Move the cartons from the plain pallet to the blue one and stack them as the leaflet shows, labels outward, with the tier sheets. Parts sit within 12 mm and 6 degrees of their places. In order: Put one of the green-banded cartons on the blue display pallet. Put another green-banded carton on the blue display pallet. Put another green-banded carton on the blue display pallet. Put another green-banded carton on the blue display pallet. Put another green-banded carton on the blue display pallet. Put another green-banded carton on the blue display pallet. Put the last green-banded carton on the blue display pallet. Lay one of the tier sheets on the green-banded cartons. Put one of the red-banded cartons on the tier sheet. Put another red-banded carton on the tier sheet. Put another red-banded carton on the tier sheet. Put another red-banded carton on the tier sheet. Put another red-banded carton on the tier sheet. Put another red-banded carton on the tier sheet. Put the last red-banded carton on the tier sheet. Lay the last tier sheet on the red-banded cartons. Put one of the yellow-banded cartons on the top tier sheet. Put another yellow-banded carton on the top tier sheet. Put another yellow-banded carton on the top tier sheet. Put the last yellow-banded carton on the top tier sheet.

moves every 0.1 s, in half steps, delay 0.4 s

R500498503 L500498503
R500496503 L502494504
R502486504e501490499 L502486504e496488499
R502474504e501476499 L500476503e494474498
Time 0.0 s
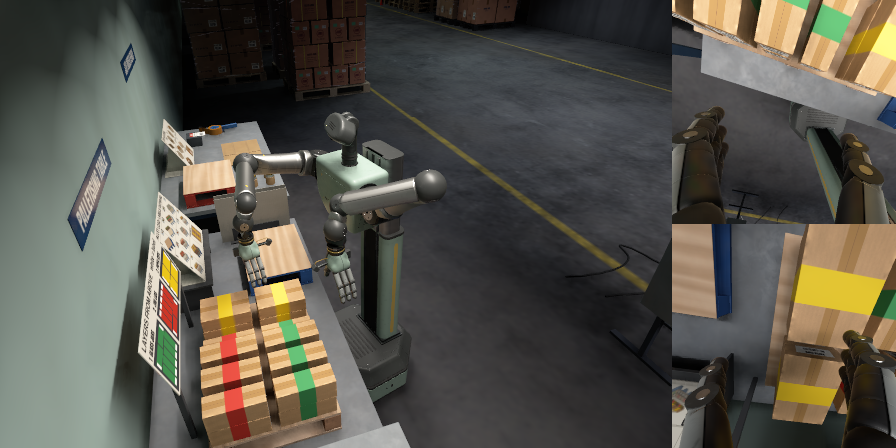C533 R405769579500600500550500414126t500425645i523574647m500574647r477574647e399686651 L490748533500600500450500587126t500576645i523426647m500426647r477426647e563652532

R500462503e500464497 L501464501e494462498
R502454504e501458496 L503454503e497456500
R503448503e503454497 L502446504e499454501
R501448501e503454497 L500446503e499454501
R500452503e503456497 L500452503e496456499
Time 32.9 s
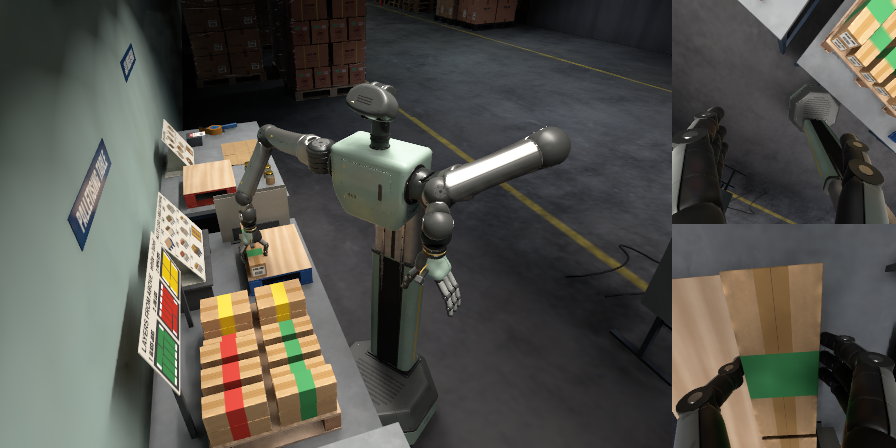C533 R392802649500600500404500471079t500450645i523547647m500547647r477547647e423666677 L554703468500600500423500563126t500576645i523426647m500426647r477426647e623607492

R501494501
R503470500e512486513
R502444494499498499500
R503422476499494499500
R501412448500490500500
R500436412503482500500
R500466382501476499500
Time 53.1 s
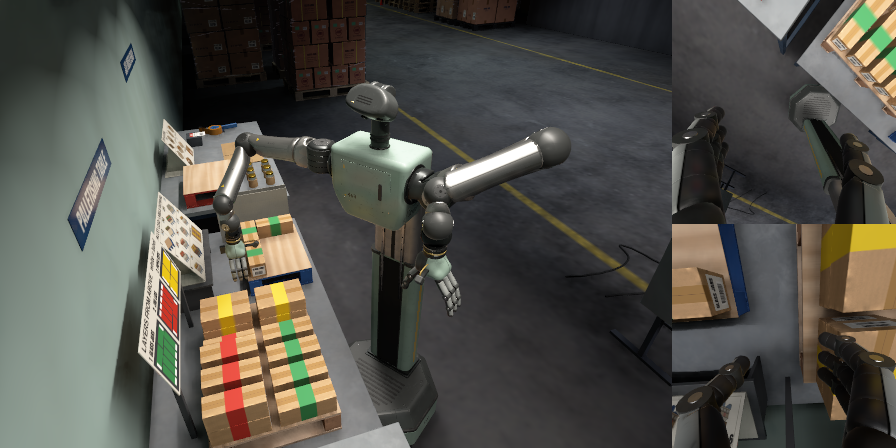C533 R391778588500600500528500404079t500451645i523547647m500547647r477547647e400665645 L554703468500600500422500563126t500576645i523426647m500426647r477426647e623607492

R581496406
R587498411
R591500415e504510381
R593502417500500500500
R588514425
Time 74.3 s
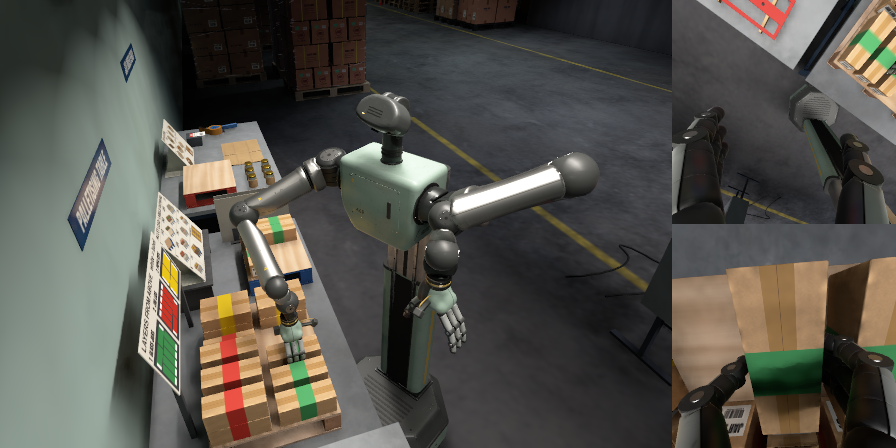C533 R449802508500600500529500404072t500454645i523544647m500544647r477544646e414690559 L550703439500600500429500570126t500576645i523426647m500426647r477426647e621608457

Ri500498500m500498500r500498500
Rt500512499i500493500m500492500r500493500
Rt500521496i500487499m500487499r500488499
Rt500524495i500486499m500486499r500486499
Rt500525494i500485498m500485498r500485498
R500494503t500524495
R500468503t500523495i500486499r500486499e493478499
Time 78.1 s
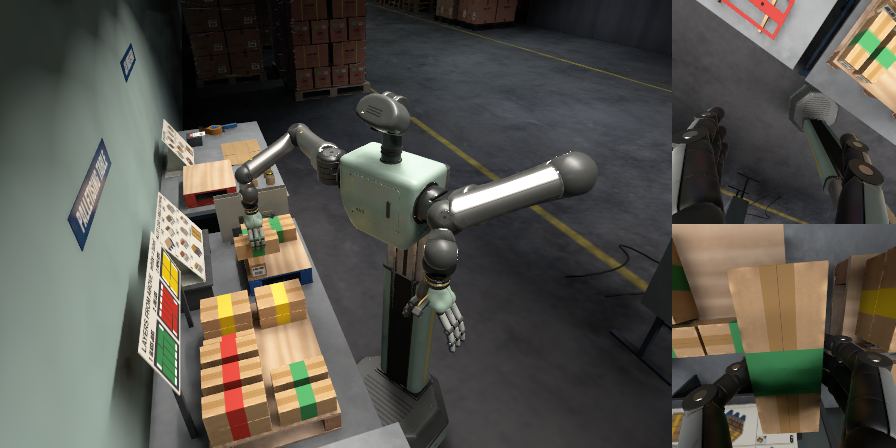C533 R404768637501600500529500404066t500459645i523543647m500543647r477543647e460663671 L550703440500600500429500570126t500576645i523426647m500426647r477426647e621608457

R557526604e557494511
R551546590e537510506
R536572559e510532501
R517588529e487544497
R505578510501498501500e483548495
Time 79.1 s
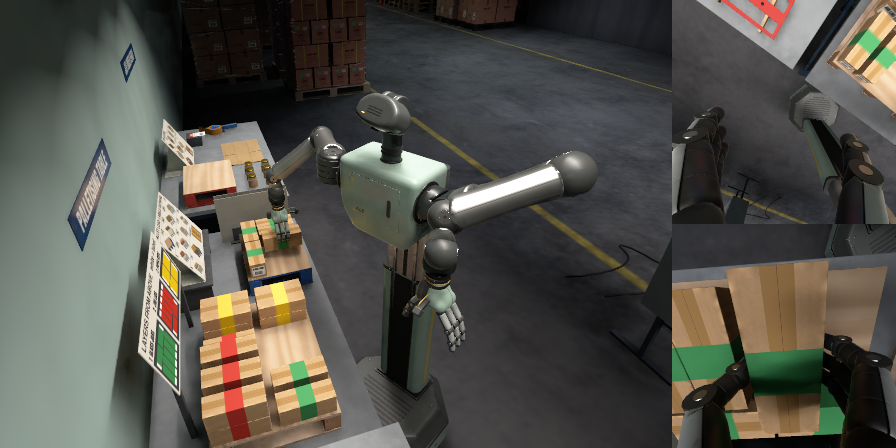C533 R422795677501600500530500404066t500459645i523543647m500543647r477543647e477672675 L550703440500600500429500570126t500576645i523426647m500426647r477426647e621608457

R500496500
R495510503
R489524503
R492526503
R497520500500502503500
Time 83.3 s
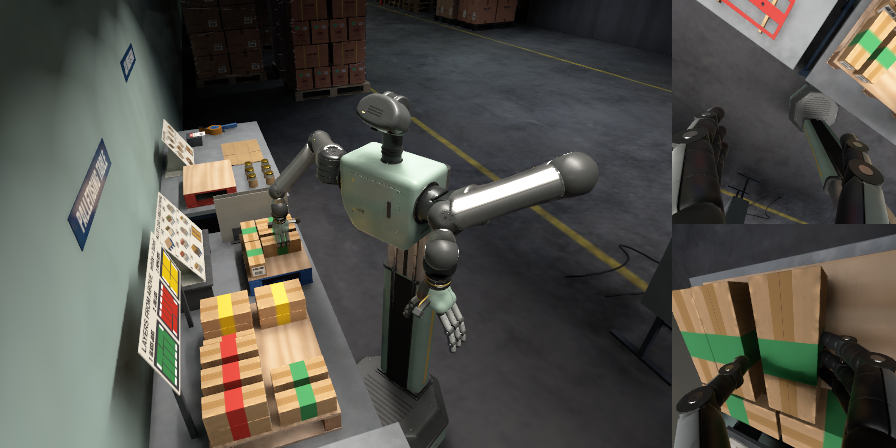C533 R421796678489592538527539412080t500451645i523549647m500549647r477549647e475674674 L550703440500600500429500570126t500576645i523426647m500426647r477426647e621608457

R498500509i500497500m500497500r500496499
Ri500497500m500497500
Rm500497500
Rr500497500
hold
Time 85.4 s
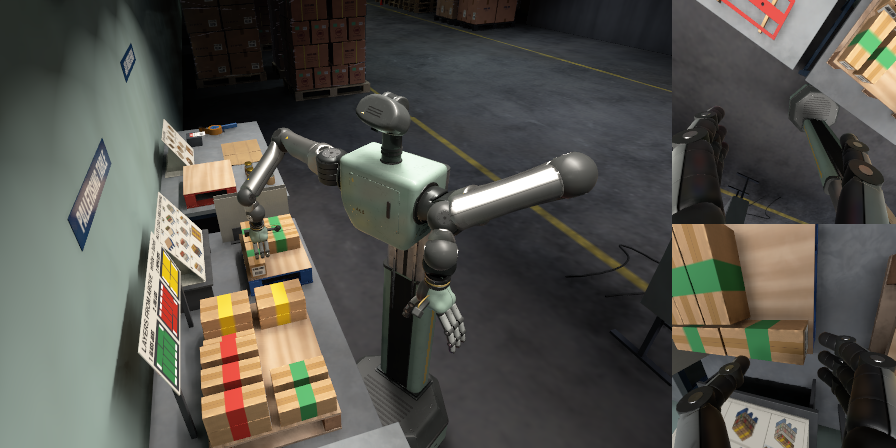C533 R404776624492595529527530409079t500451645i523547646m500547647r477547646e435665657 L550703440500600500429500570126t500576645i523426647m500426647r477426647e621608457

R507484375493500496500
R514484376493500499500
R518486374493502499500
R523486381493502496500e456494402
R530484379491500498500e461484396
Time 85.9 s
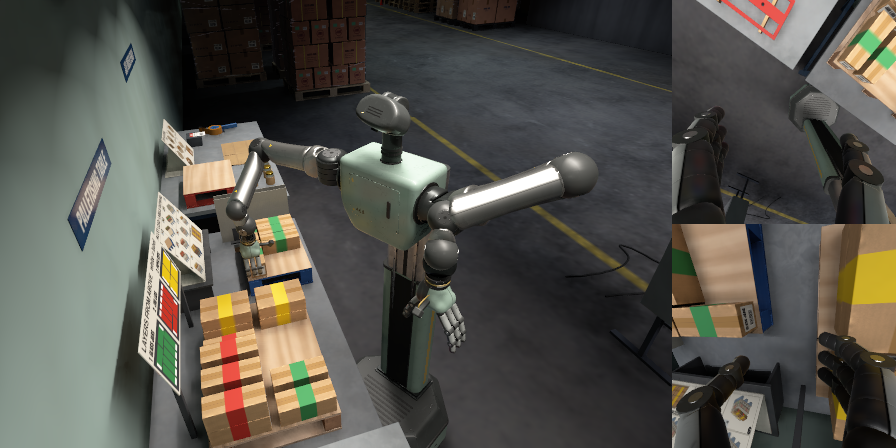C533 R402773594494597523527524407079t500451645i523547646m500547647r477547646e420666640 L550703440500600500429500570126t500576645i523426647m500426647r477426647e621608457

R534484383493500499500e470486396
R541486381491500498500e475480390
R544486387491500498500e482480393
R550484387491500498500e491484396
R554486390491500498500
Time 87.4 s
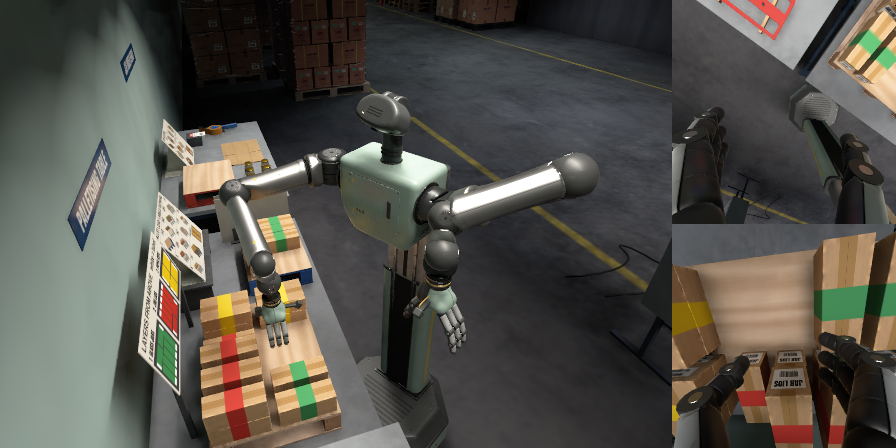C533 R442776499499600504526505404079t500451645i523547646m500547647r477547646e412671552 L550703439500600500429500570126t500576645i523426647m500426647r477426647e621608457

R528514474496500499500
hold
R501500501
hold
hold
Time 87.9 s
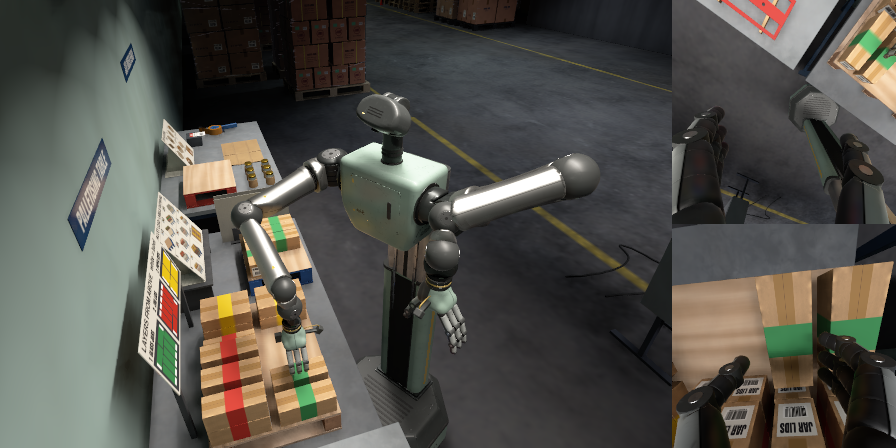C533 R456785483500600501526501404079t500451645i523547646m500547647r477547646e422679538 L550703439500600500429500570126t500576645i523426647m500426647r477426647e621608457

R499516501500498500500
R497542497500494500500e515516486
R499558499500494500500e518530489
R499560501e518536492
R500550503
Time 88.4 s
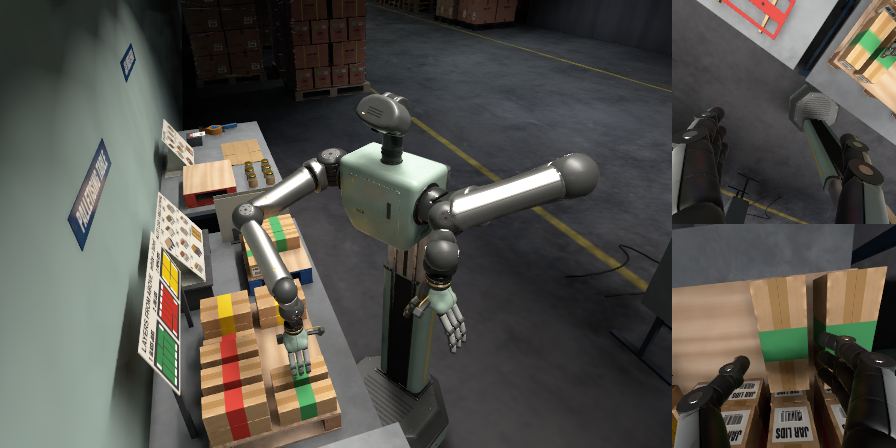C533 R456786483500600500526500404079t500451645i523547646m500547647r477547646e422679538 L550703439500600500429500570126t500576645i523426647m500426647r477426647e621608457

R500540503
R501524501
R502522504
hold
Ri500502500
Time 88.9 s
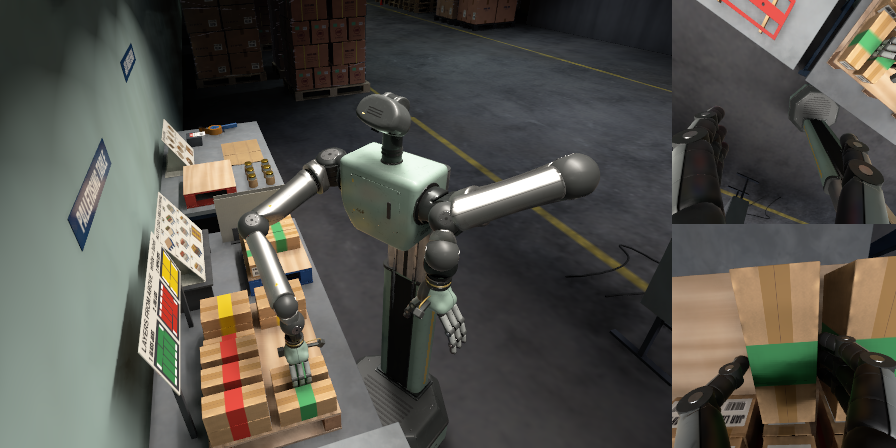C533 R455799482500600499529499404078t500451645i523546646m500546647r477546646e425687537 L550703440500600500429500570126t500576645i523426647m500426647r477426647e621608457

hold
Rt500503500i500497500m500497500r500496500
Rt500505500i500495500m500495500r500495500
Rt500505500r500495500
Rt500504500i500495500m500495500r500495500
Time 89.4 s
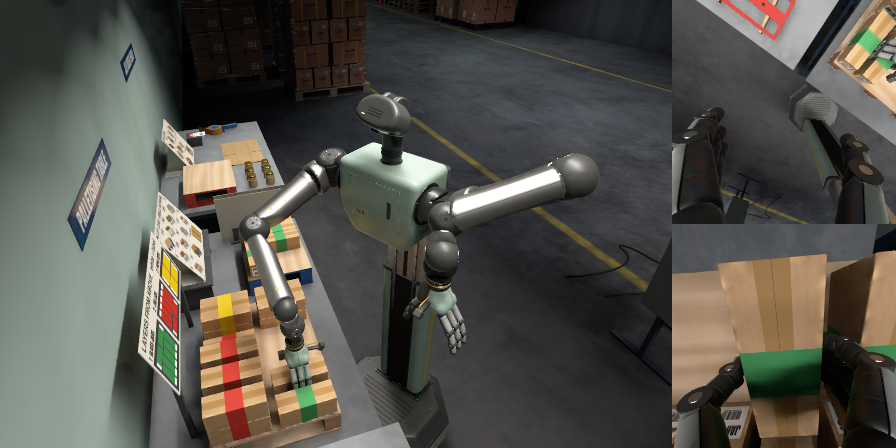C533 R455803483500600500529500404078t500451645i523546647m500547647r477547646e426689537 L550704439500600500429500570126t500576645i523426647m500426647r477426647e621608457

R499498501t500498500i500495500m500495500r500495500
Rt500506500m500497500r500496500
Rt500516498i500493499m500493499r500493499
Rt500526496i500489499m500489499r500489499
hold
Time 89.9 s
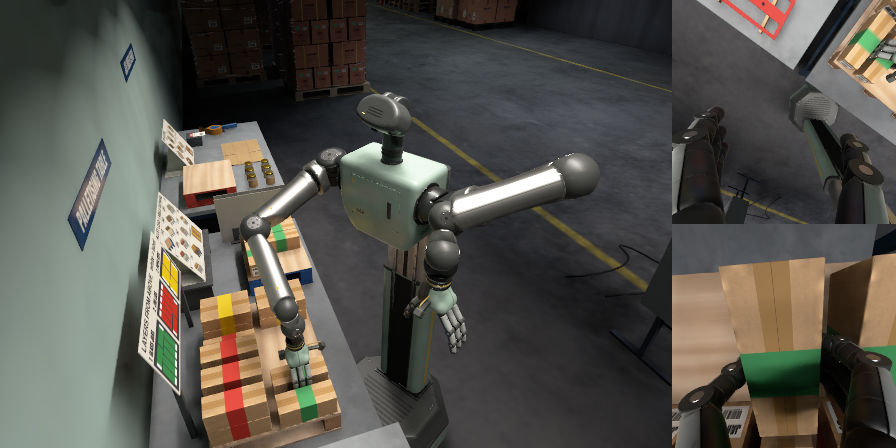C533 R456802482500600500529500404070t500454645i523541647m500541647r477541646e427689536 L550703439500600500429500570126t500576645i523426647m500426647r477426647e621608457

Rt500526495i500486498m500486498r500486498
Rt500524496
Rt500523496m500487498
Rt500522497i500487499r500487499
R500482503i500488499m500488499
R500452503t500521497r500488499
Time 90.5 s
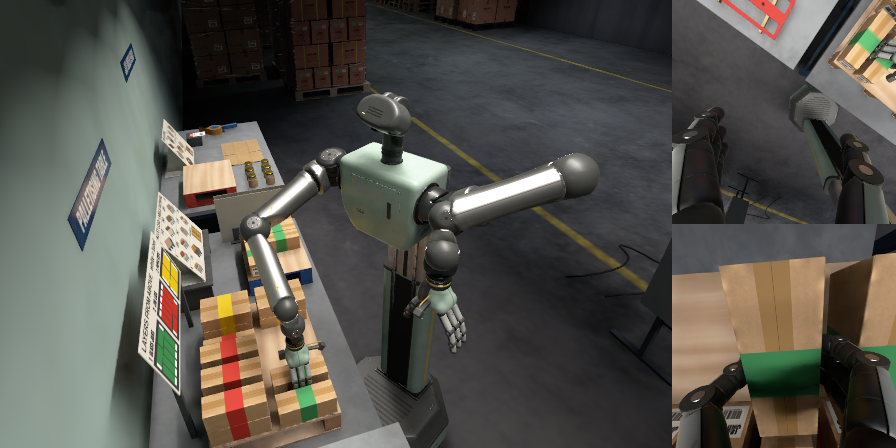C533 R455802483500600500529500404066t500456645i523540646m500540647r477540646e427689536 L550703439500600500429500570126t500576645i523426647m500426647r477426647e621608457

R500414500m500489499
R500380500e475430504
R499364504e474420509
R493358507e475414513
R480366520e474398523
R461378538e475382537
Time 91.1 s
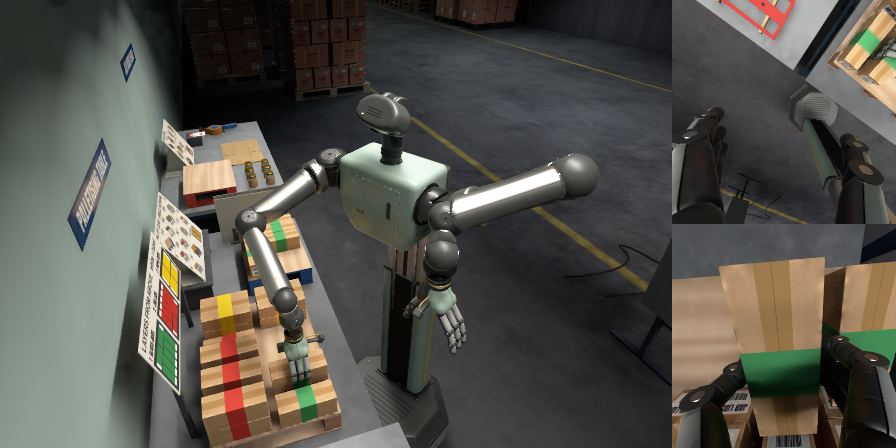C533 R455791482500600500529500404066t500456645i523540647m500540647r477540647e424684537 L550703439500600500429500570126t500576645i523426647m500426647r477426647e621608457

R441410560e468404563
R421446580e460448587
R409478596e455480608
R410494602e464492610
R418496604e470496618
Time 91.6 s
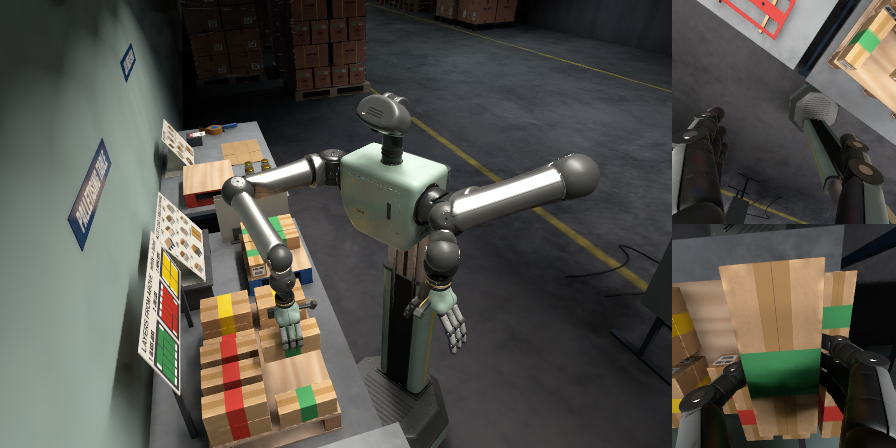C533 R448755489500600499529500404066t500456645i523540647m500540647r477540647e414654548 L550704439500600500429500570126t500576645i523426647m500426647r477426647e621608457

R424494607e480498619
R430498612e489502621
R436504614e497508623
R441510621e507520624
R449510621
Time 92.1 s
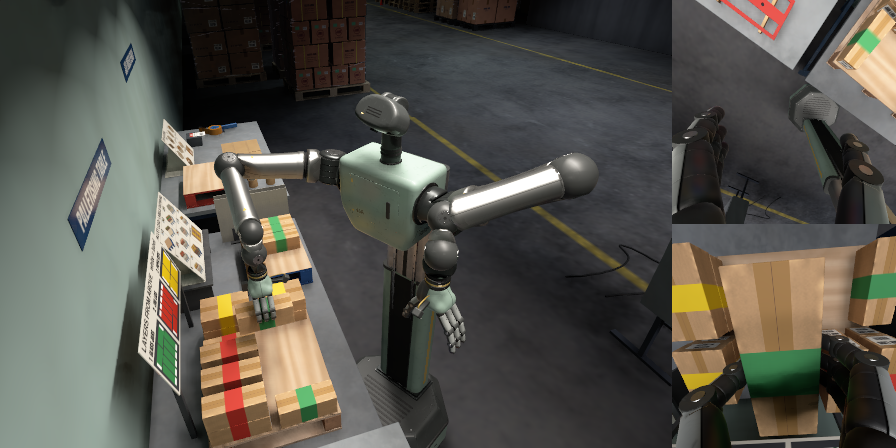C533 R426754514500600499529499404066t500456645i523540647m500540647r477540647e405651573 L550703440500600500429500570126t500576645i523426647m500426647r477426647e621608457

R455512626
R464512628
R474512629
R484512630
R494512631
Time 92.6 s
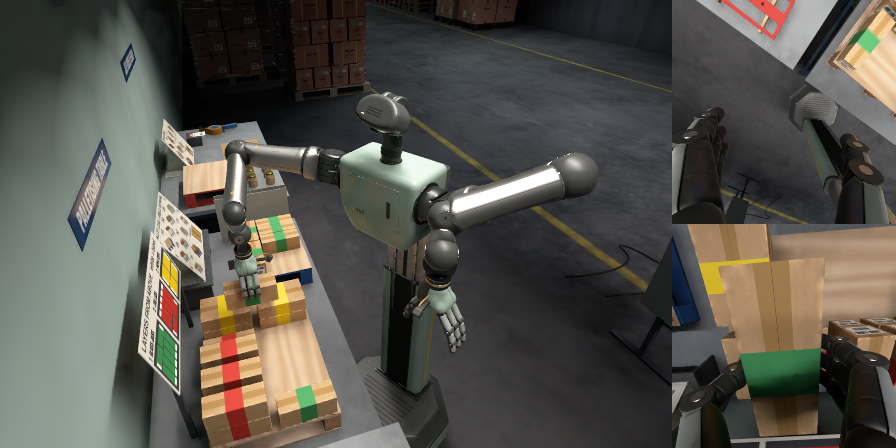C533 R409757549500600499529499404066t500456645i523540647m500540647r477540647e408656616 L550703440500600500429500570126t500576645i523426647m500426647r477426647e621608457

R503512629
R509512631e591524594
R518512628e594504584
R525512629e595488571
R532512630
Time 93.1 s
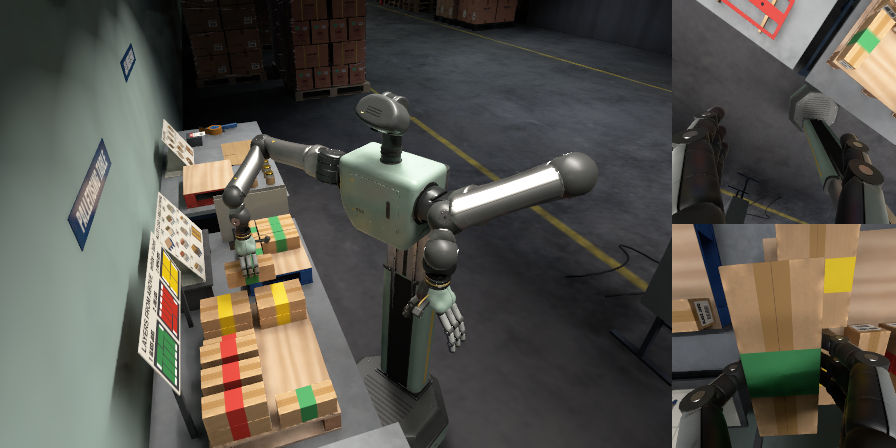C533 R404763585501600500529499404066t500456645i523540647m500540647r477540647e427666649 L550703440500600500429500570126t500576645i523426647m500426647r477426647e621608457

R539510625
R547512625
R551510620e604486539
R555510619e607490530
R558518613e595490520
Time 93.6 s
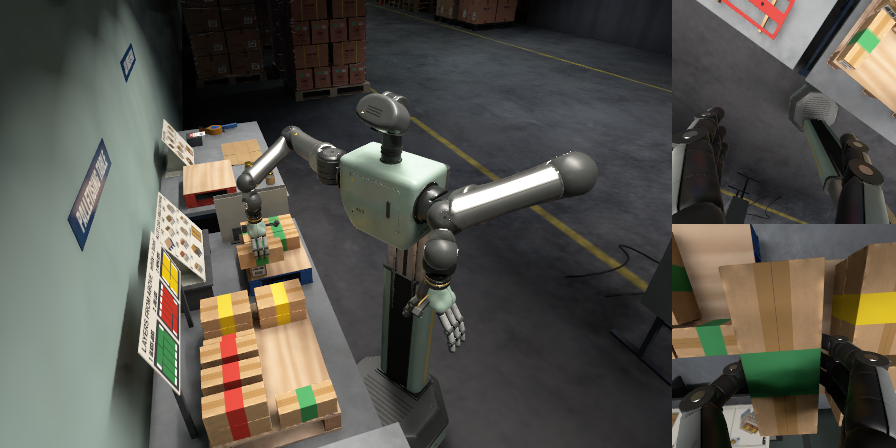C533 R409767616500600500529500404066t500456645i523540647m500540647r477540647e449665666 L550703440500600500429500570126t500576645i523426647m500426647r477426647e621608457

R559534606e577494512
R549556583
R533584553
R514590520e487548497
R503574505
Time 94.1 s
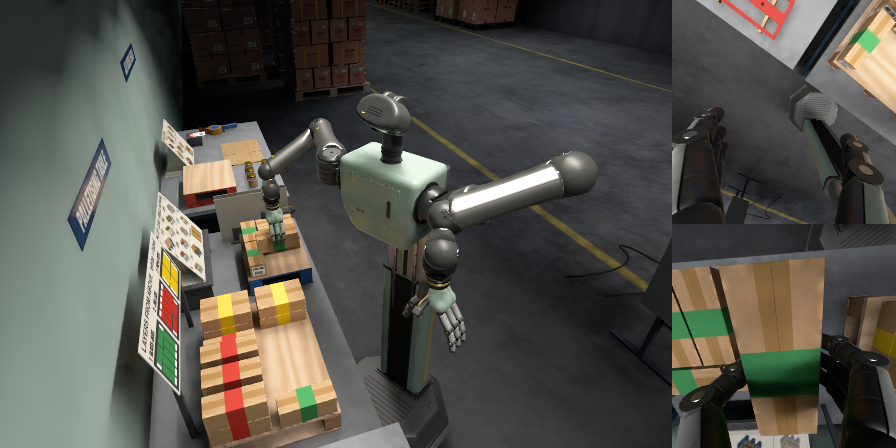C533 R425774651500600500529500404066t500456645i523540647m500540647r477540647e481661676 L550703440500600500429500570126t500576645i523426647m500426647r477426647e621608457

R500546500
R503516497
hold
R504490498
hold
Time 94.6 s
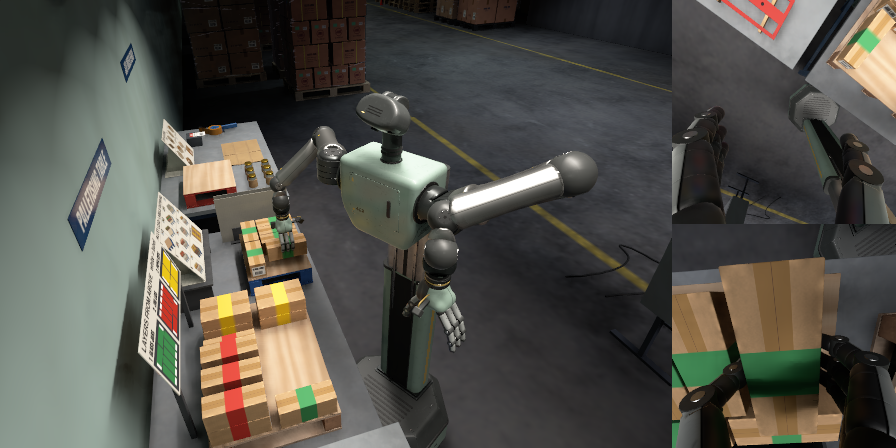C533 R429796659501600500529500404066t500456645i523540647m500540647r477540647e479671675 L550703440500600500429500570126t500576645i523426647m500426647r477426647e621608457

R499498499
R493506499
R489512498
R486512498500500503500
R490514496
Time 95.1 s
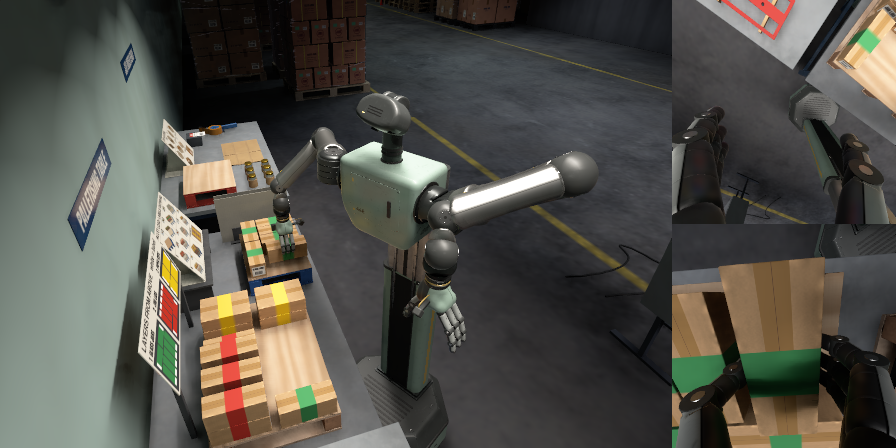C533 R429796659500600500529500404066t500456645i523540647m500540647r477540647e479671675 L550703440500600500429500570126t500576645i523426647m500426647r477426647e621608457

R496516499
R501514499
hold
hold
R503500500
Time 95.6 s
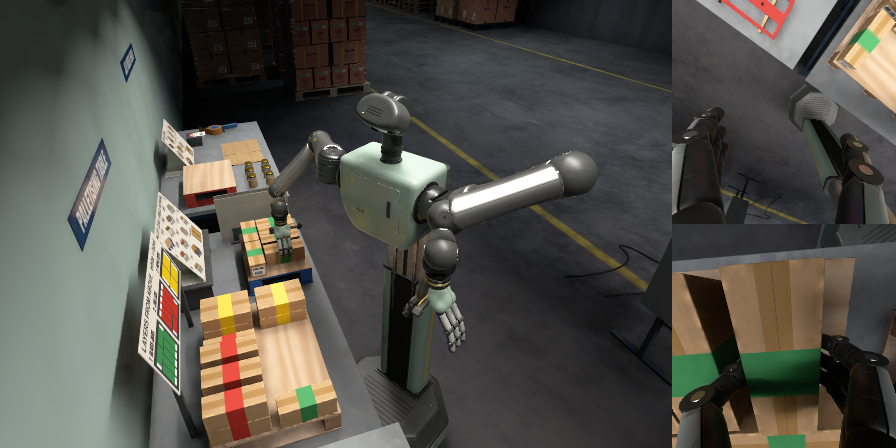C533 R426802659499600500529500404066t500456645i523540647m500540647r477540647e475675674 L550703440500600500429500570126t500576645i523426647m500426647r477426647e621608457

hold
R501494501
hold
R501496499
hold
R503494500
hold
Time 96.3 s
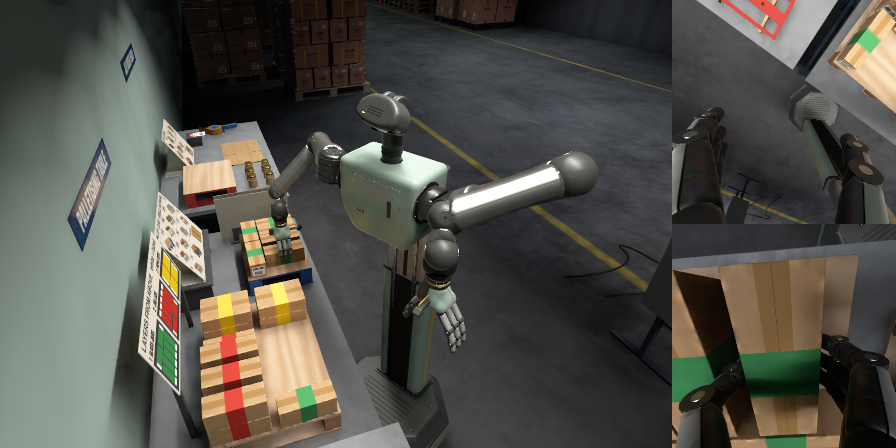C533 R426803659500600500529500404066t500456645i523540647m500540647r477540647e475675674 L550703440500600500429500570126t500576645i523426647m500426647r477426647e621608457

hold
R501494499
hold
R501498499t500512499i500493499m500494499r500493499
Rt500501500i500499500m500499500r500499500
Rt500499500i500501500m500501500r500501500
hold
Rt500499500i500501500m500501500r500501500
Ri500502500m500502500r500502500
Rt500496500i500505500m500505500r500505500
Rt500496500i500506500m500506500r500506500
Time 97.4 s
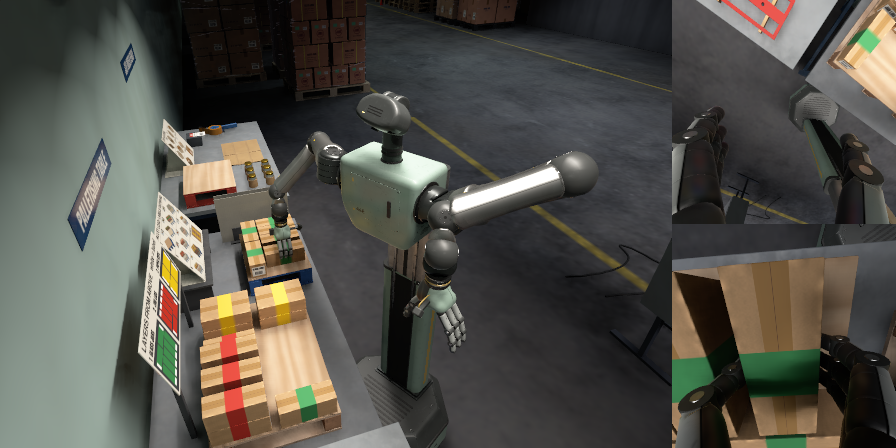C533 R426803659499600500529500404071t500453645i523541647m500541647r477541647e475675674 L550703440500600500429500570126t500576645i523426647m500426647r477426647e621608457

hold
Rt500499500
R503496500507500501500t500501500
R503492497520500504500
R502484494530500508500
R504480493533500511500
R504478493536500511500e480502496
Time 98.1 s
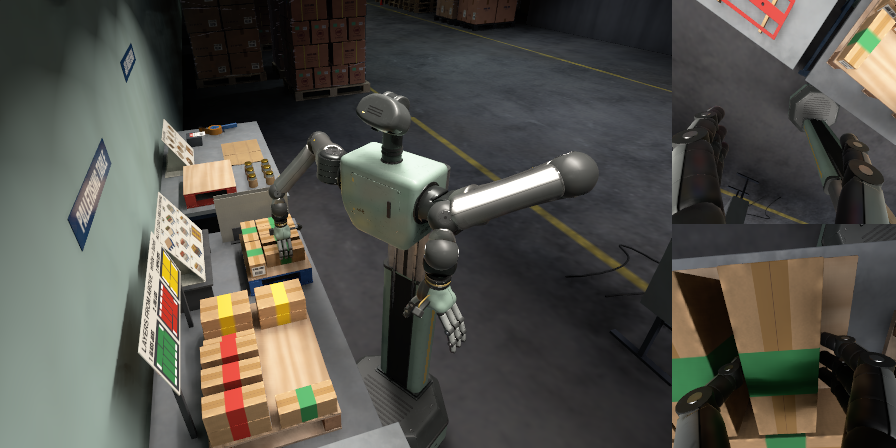C533 R426802659499600500529500404080t500450645i523547647m500547647r477547647e475675674 L550703440500600500429500570126t500576645i523426647m500426647r477426647e621608457

R504478493536502511500
R501482496529500510500
R499490504
R497496513504500501500
R497498521
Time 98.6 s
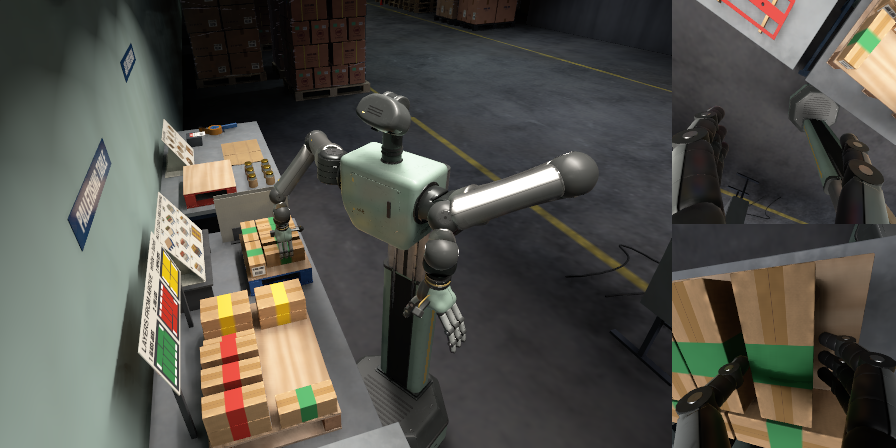C533 R427798658491595529528530409079t500451645i523547647m500547647r477547647e470675673 L550703440500600500429500570126t500576645i523426647m500426647r477426647e621608457

R497498524
R496500526i500498500m500498500
R496500520r500498500
R497500513
Ri500497500m500497500r500497500
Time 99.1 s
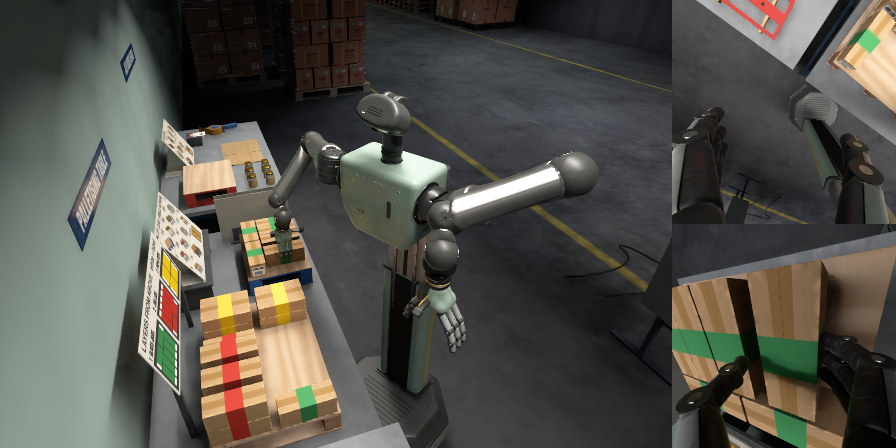C533 R426796660488592538527540412081t500451645i523549646m500549647r477549646e468674673 L550703440500600500429500570126t500576645i523426647m500426647r477426647e621608457

R500500506
Rm500497500
Ri500497500m500497500r500497500
Rm500497500
R501484499e510500501
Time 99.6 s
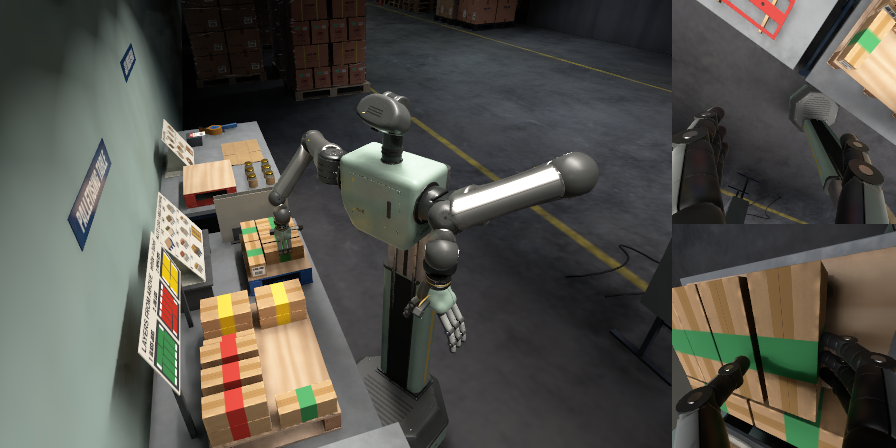C533 R425796663488592538527540412080t500451645i523549646m500549647r477549646e469673673 L550703440500600500429500570126t500576645i523426647m500426647r477426647e621608457

R504456493e520488504
R498434472499500499500
R482430442i500500501m500500501r500500501
R465440413496500499500i500501500m500501500r500501500e427484480
R451460392496500499500m500502500e371472452
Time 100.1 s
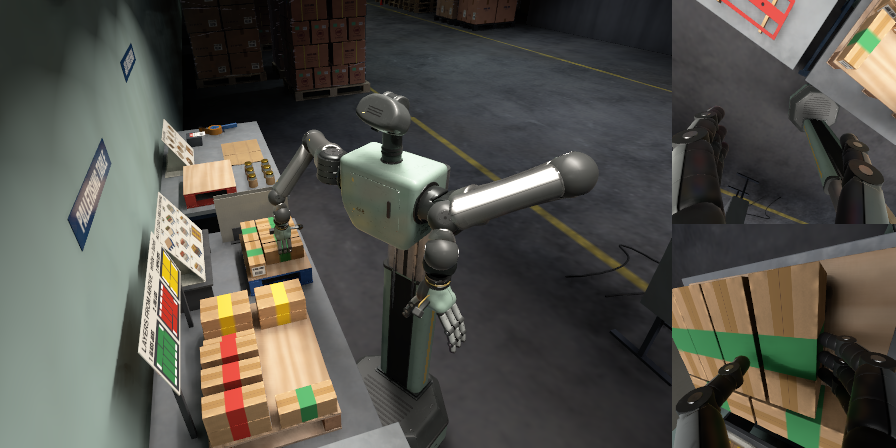C533 R425792663488592538527540412078t500451645i523546646m500546646r477547646e471672674 L550703440500600500429500570126t500576645i523426647m500426647r477426647e621608457

R449478380496500496500i500501500r500501500e340464430
R456488375494500495500e355478419
R463488373493502496500
R465484373493502499500
R468482373493500499500
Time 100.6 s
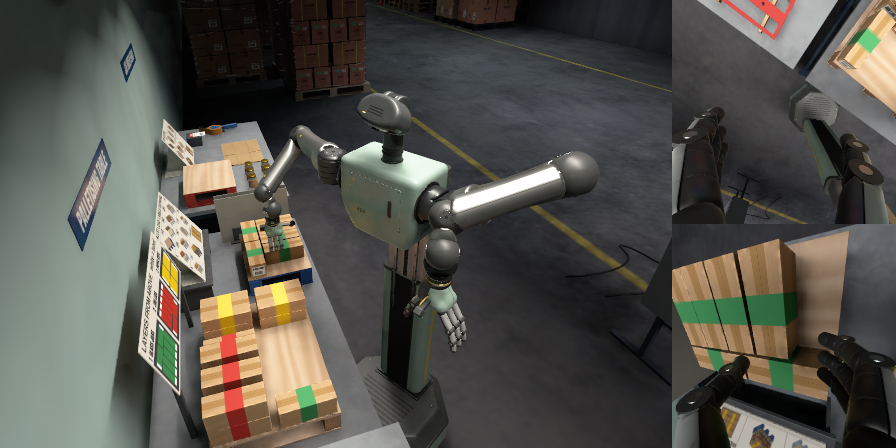C533 R416779643488593535527537411079t500451645i523547647m500547647r477547647e456666670 L550703440500600500429500570126t500576645i523426647m500426647r477426647e621608457

R475482374494500498500
R480484372494500498500e425504407
R484484371494500498500e433500398
R488482372493500499500e443494399
R497484371491500498500
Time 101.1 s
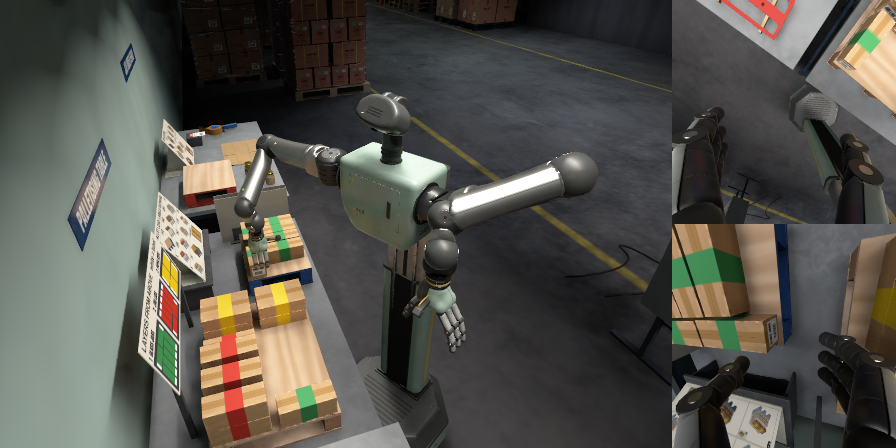C533 R406775608491595530528531409079t500451645i523548647m500547647r477548647e426666648 L550703440500600500429500570126t500576645i523426647m500426647r477426647e621608457

R502482371491500498500e458486391
R512484372493500496500e465480383
R516482370493500499500e473474383
R523482371493500499500e480482386
R531484378491500498500e494486396
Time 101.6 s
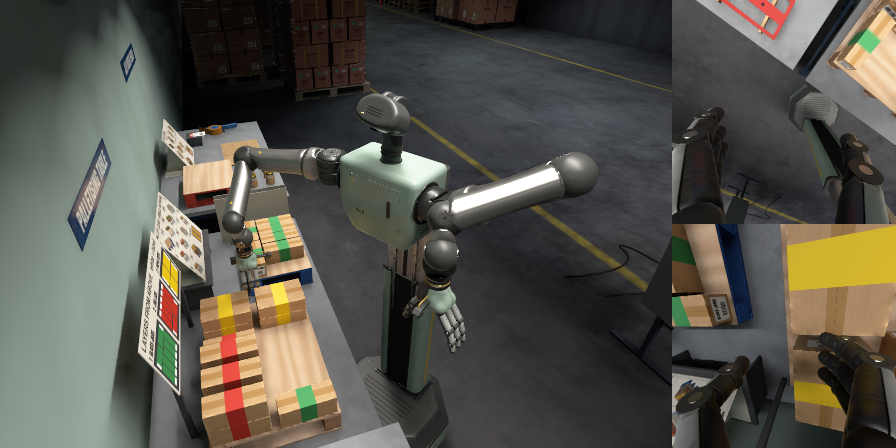C533 R403771569494597523528524407079t500451645i523548647m500547647r477548647e407665615 L550703440500600500429500570126t500576645i523426647m500426647r477426647e621608457

R538484379491500498500e502480389
R542486380491500498500e508484392
R548488380491500498500e514496397
R555494383493500496500e521504398
R562498384491498498500
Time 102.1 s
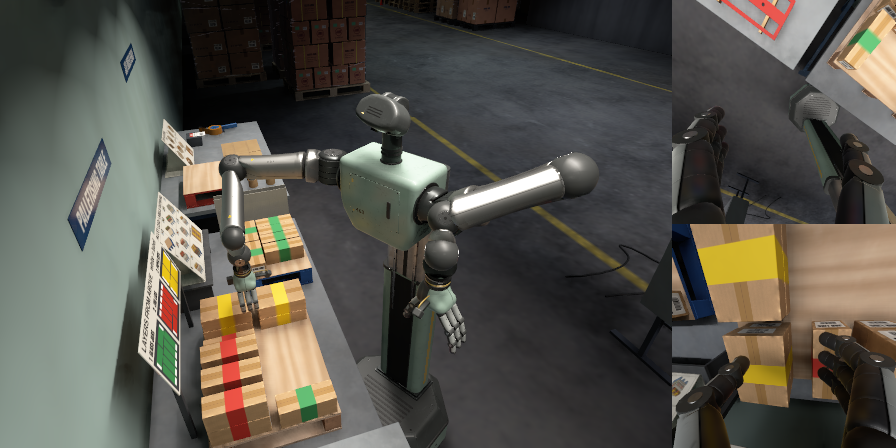C533 R410767534495599517528517406079t500451645i523548647m500547647r477548647e403660584 L550703439500600500429500570126t500576645i523426647m500426647r477426647e621608457

R567502391491500498500
R571504392493500499500
R576510396493500499500
R576524405491500498500e550522411
R579540407491500498500
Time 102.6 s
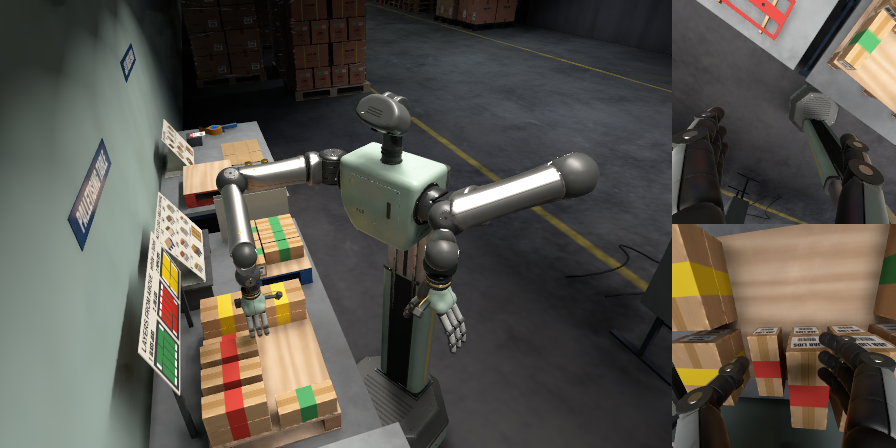C533 R425766502498599510529510405079t500451645i523548647m500547647r477548647e409661557 L550703439500600500429500570126t500576645i523426647m500426647r477426647e621608457

R580552413493500499500
R579556420494500498500
R576554426493500499500
R566544441493500499500
R553534456
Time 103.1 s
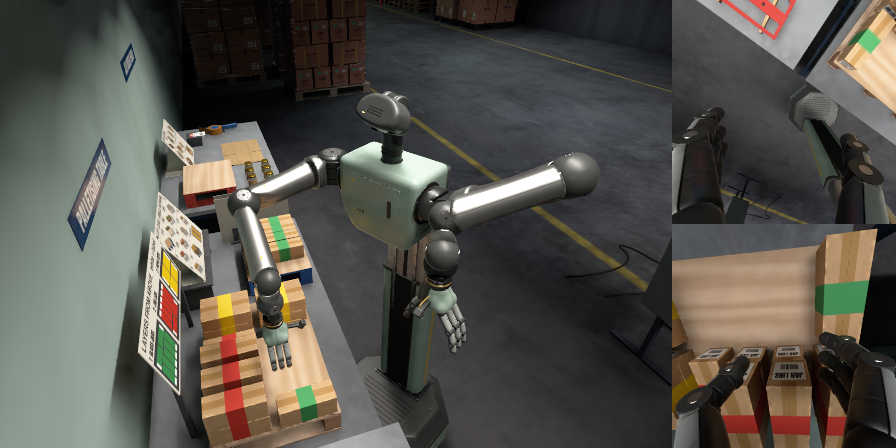C533 R444773477499600505529505404079t500451645i523548647m500547647r477548647e421666537 L550703439500600500429500570126t500576645i523426647m500426647r477426647e621608457

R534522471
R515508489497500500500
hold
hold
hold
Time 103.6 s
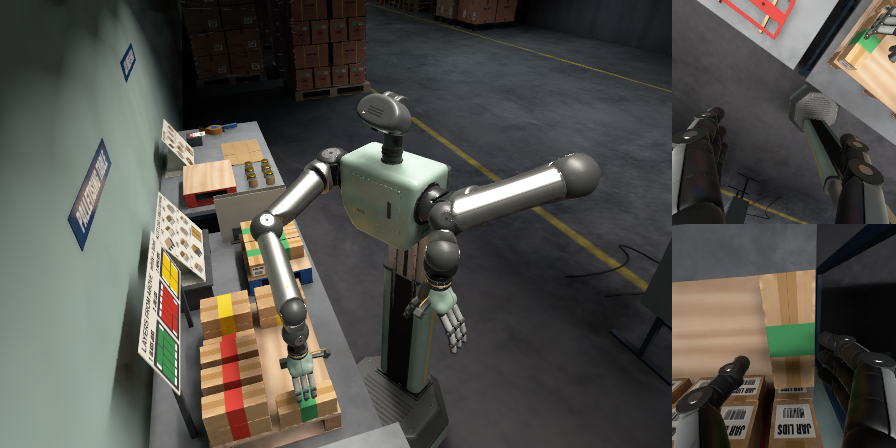C533 R462786459500600502529501404079t500451645i523548647m500547647r477548647e441679520 L550703439500600500429500570126t500576645i523426647m500426647r477426647e621608457

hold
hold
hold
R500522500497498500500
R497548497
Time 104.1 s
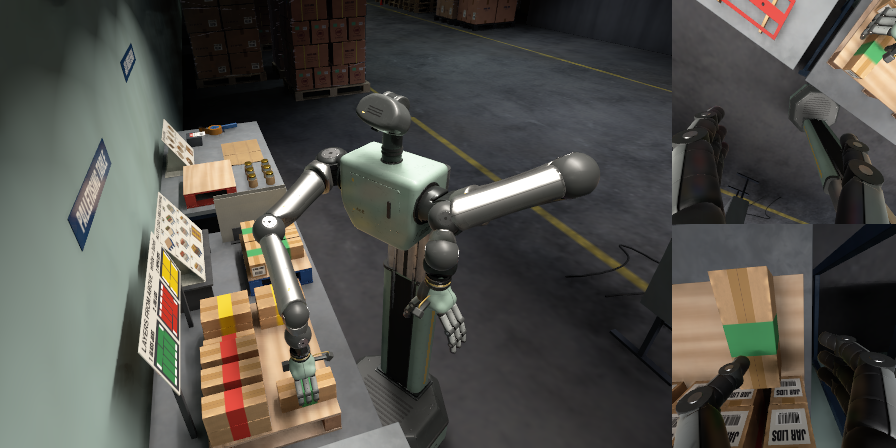C533 R463786459500600501529500404079t500451645i523548647m500547647r477548647e441679520 L550703439500600500429500570126t500576645i523426647m500426647r477426647e621608457

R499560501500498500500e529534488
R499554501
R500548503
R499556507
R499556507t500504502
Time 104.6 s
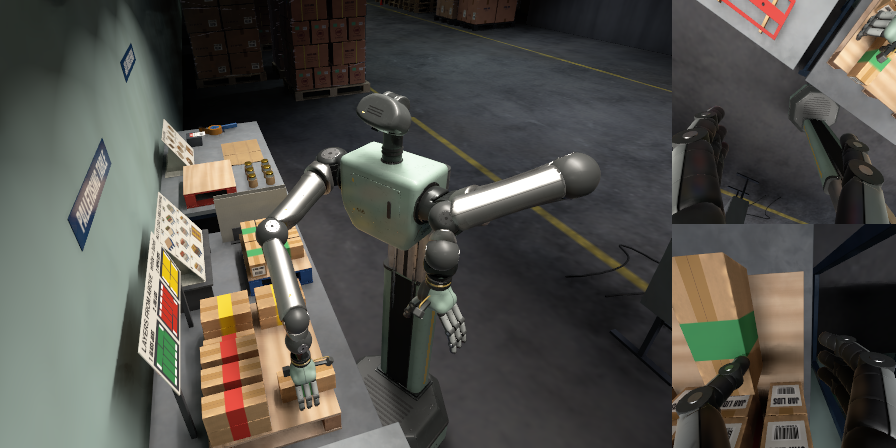C533 R462794458500600500530500405079t500450645i523548647m500547647r477548647e444684519 L550703439500600500429500570126t500576645i523426647m500426647r477426647e621608457

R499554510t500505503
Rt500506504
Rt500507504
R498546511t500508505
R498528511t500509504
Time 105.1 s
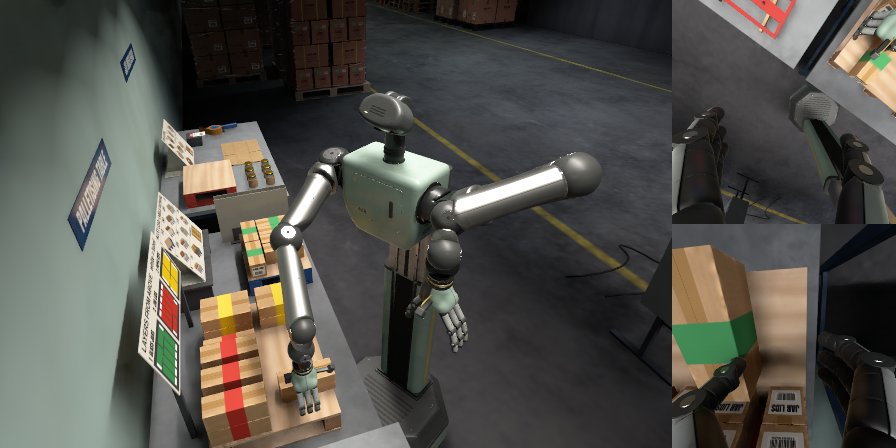C533 R463796457497600506530507405083t500447642i523548647m500548647r477548647e453686514 L551703440500600500429500570126t500576645i523426647m500426647r477426647e621608457

R499508510t500509504
R499492507t500508503
R499482504
R500482503
Rt500499499
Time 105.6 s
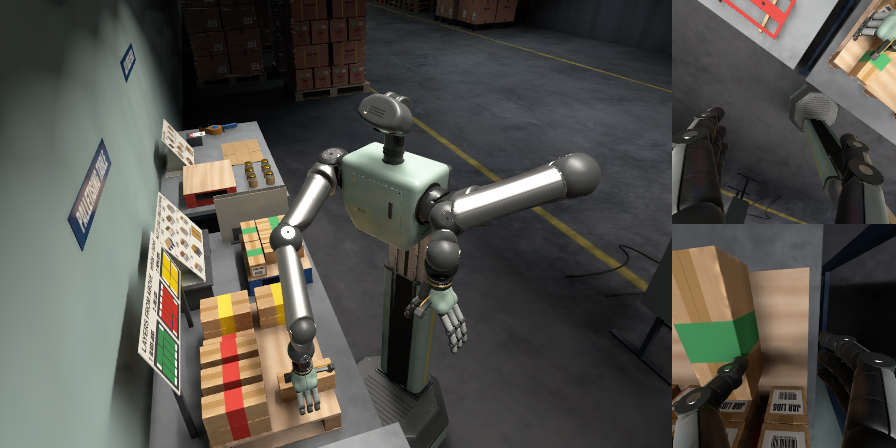C533 R462795458497600507530507405080t500450645i523548647m500548647r477548647e453686514 L551704440500600500429500570126t500576645i523426647m500426647r477426647e621608457

Rt500496498
Rt500495498
R499494504t500496498
R500474518
R498454538e458466524
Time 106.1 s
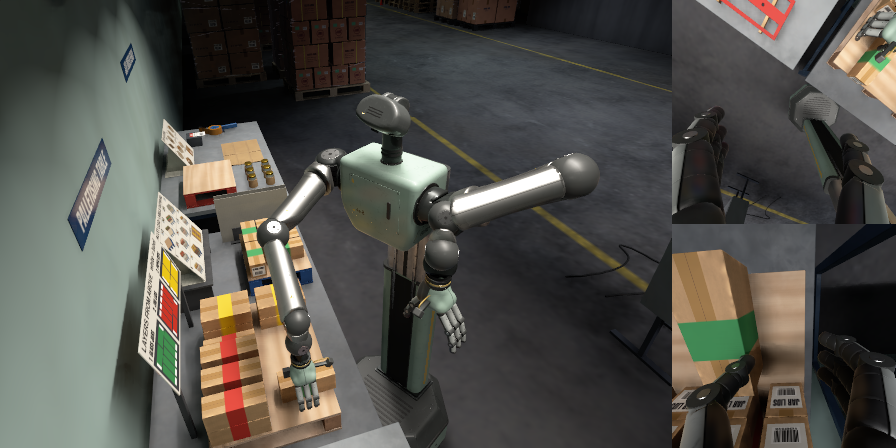C533 R462792458500600500530500405075t500455647i523548647m500547647r477548647e444683519 L550703439500600500429500570126t500576645i523426647m500426647r477426647e621608457

R497462570e440468540
R499484595
R500496591499502499500
R498496565
R499498534
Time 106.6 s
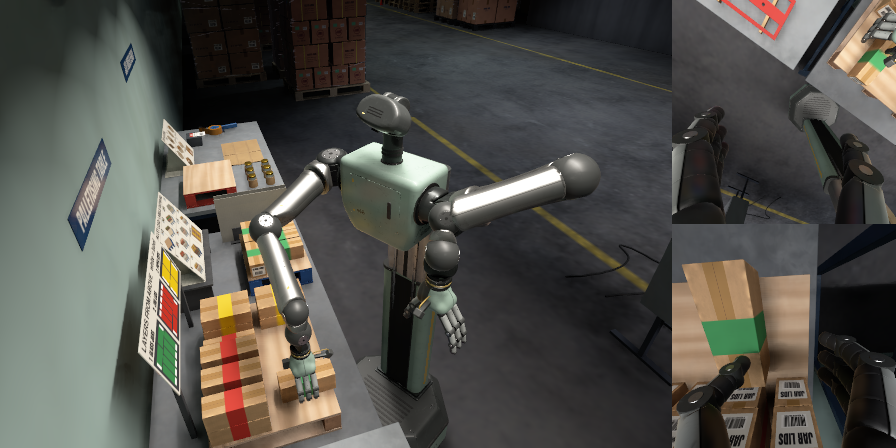C533 R462785466500600499530499405078t500451645i523548647m500548647r477548647e435677524 L550703439500600500429500570126t500576645i523426647m500426647r477426647e621608457

hold
R501500501
hold
R499504504
R498528506501500501500
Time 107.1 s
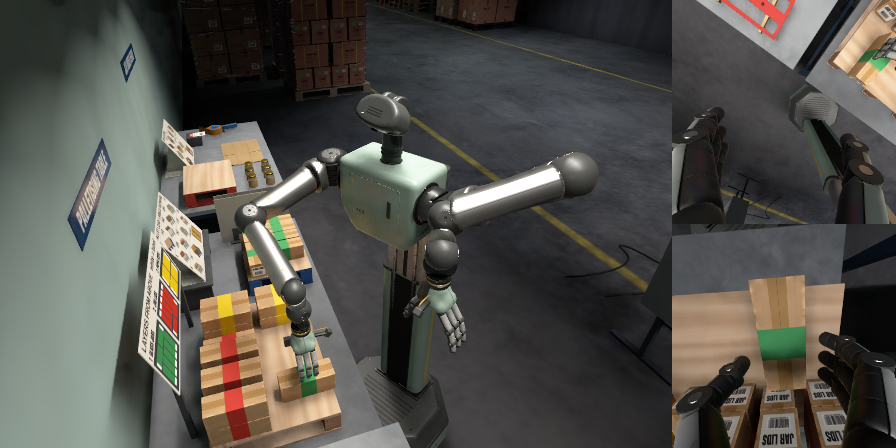C533 R462785480500600498529498404079t500451645i523548647m500548647r477548647e425677534 L550703440500600500429500570126t500576645i523426647m500426647r477426647e621608457

R497556503503498500500
R499564501503498500500
R499560501e522530487
R500548503e515526495
R502534504e512520495
